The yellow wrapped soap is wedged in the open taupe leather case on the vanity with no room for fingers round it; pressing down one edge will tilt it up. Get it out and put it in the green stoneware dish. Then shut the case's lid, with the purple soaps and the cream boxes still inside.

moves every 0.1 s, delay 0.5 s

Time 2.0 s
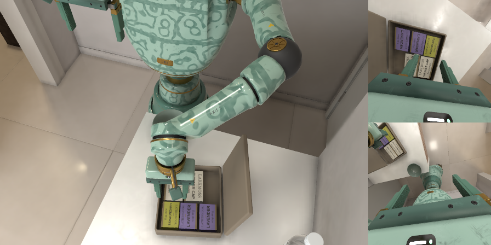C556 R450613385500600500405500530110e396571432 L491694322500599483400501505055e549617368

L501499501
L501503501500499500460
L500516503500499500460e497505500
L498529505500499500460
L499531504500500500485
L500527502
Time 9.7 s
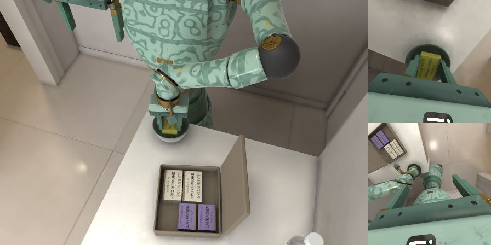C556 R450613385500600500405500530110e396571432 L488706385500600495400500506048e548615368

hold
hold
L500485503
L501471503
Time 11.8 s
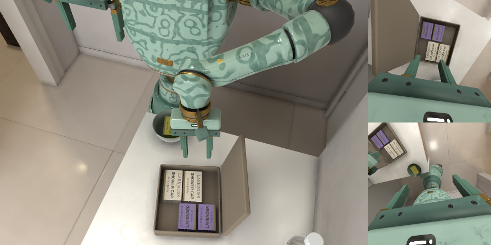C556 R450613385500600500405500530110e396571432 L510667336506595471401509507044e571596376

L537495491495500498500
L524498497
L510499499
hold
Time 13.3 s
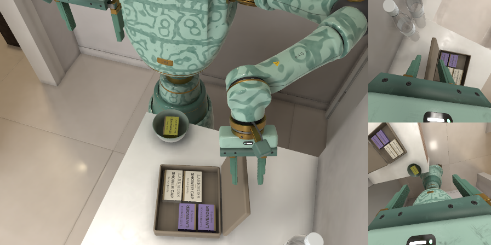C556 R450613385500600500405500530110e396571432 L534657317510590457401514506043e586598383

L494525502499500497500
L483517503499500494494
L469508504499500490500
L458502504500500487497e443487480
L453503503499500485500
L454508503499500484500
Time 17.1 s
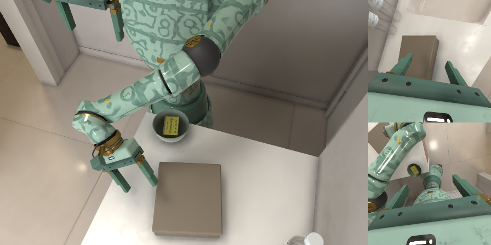C556 R450613385500600500405500530110e396571432 L471684327544578454414551506084e513617376

hold
L500500500
hold
hold
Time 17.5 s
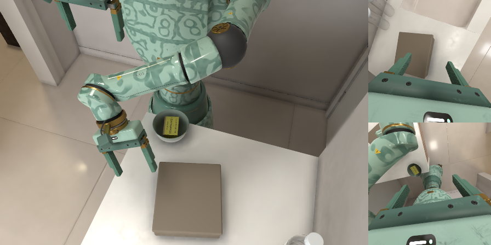C556 R450613385500600500405500530110e396571432 L470674331529585456406535506089e522608373

hold
hold
hold
hold
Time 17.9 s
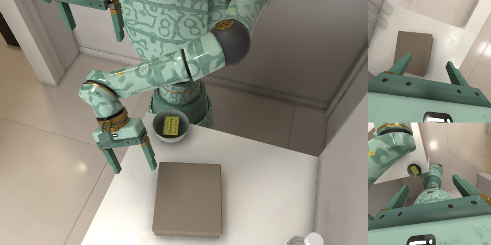C556 R450613385500600500405500530110e396571432 L470673331528585456406534506089e522608373

hold
hold
hold
hold
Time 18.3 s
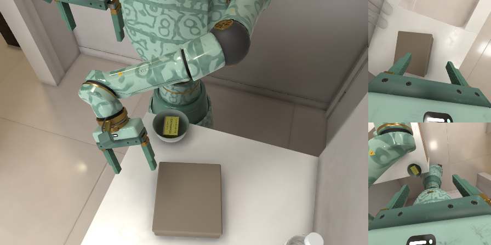C556 R450613385500600500405500530110e396571432 L470673331528585456406534506089e522608373

hold
hold
hold
hold
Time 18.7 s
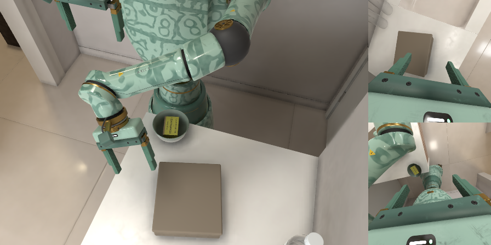C556 R450613385500600500405500530110e396571432 L470673331528585456406534506089e522608373

done
